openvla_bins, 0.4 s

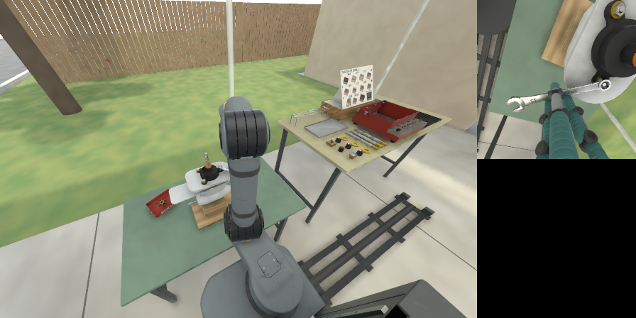R -14 56 736, 2 70 71, -100 5 -3, 21. Base. Camera 864, 0 -74 -67

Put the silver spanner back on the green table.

121 133 123 127 146 144 1 128 128 128
